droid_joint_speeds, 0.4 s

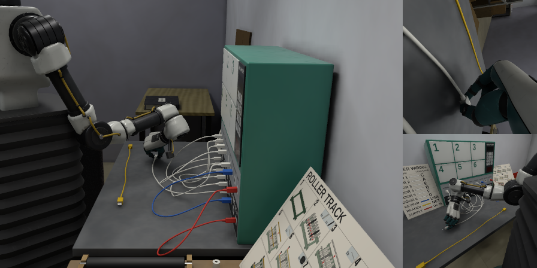R joints 19 2 82 56 -99 -139, 468 -81 839, 47 45 -75, -69 72 0, 0, tips 15 36 124, 16 59 126, 6 44 66, -10 40 58, -21 40 52. Torso joints 432. Base. Camera -412 -1335 1386, 64 71 -28, 75 -66 2

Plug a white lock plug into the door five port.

[0.01, 0.02, 0.33, 0.08, -0.19, 0.29, 1.00, -0.003, -0.023, 0.008, -0.004, 0.023, 0.012, 0.000, 0.003, -0.006, -0.002, 0.002, -0.001, -0.001, 0.003, -0.003, 0.000, 0.000, 0.000, 0.000]
